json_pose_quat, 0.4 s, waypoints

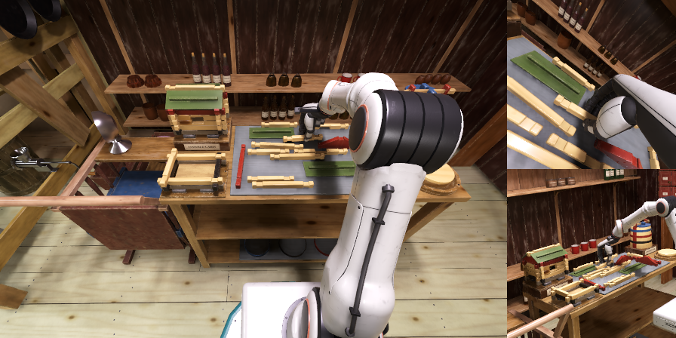R 746 -79 48, 0 0 -100, 100 4 0, 13, tips 21 49 176, 33 83 178, 9 84 177, -14 59 80, -31 59 73. Base. Camera 21 155 634, 67 -1 -74, -1 -100 0
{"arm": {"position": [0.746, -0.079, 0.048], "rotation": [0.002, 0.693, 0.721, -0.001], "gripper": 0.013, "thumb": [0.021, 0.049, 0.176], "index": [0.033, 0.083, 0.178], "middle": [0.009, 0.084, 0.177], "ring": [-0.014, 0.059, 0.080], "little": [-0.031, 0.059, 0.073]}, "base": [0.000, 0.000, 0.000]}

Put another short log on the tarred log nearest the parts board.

{"arm": {"position": [0.715, -0.019, 0.079], "rotation": [0.003, 0.646, 0.763, -0.002], "gripper": 0.000, "thumb": [0.023, 0.066, 0.171], "index": [0.032, 0.073, 0.175], "middle": [0.008, 0.076, 0.174], "ring": [-0.015, 0.060, 0.079], "little": [-0.030, 0.059, 0.073]}}
